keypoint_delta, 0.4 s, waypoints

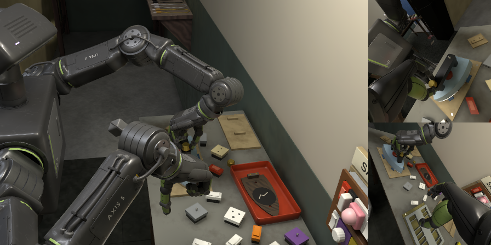R 11 571 589, 0 100 0, 72 0 70, 68, tips 15 5 125, 24 88 126, 6 88 126, -10 40 66, -21 39 59. L 21 655 887, 0 100 0, 94 0 -35, 16, tips 16 -30 124, 24 -62 126, 6 -60 125, -11 -43 56, -22 -41 51. Base. Camera 782, 1 55 84, 100 -3 0

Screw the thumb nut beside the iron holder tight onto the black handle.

R500500500496499497502499503t500499500i500500500m500501500r500500500l500500500 L501490500516499519482499482t500509500i500490500m500490500r500501501l500501501 B500500500
